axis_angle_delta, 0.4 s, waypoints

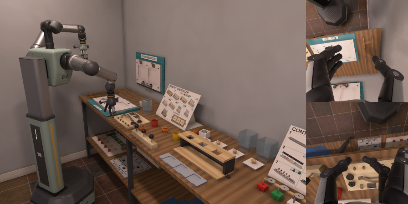R 174 -480 930, 0 1 -100, 49 87 1, 26, tips 0 -23 145, 23 98 133, 0 21 146, -23 102 129. L 579 190 1271, -1 0 -100, 63 77 -1, 76, tips 0 48 145, 23 -46 147, 0 -46 146, -23 -46 147. Base. Camera -1153 -1623 1619, 82 48 -32, 50 -87 0

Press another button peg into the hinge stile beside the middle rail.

right position: -0.1 0.0 0.0; rotation: -0.25 -0.97 -0.04 0.1; gripper: 2.6; thumb: 0.0 0.1 0.0; index: 0.0 0.4 -0.4; middle: 0.0 0.0 0.0; ring: 0.0 0.0 0.0
left position: -0.1 0.0 0.1; rotation: -0.40 -0.89 0.22 0.1; gripper: 7.6; thumb: 0.0 0.0 0.0; index: 0.0 0.0 0.0; middle: 0.0 0.0 0.0; ring: 0.0 0.0 0.0
base: 7.8 2.5 3.3
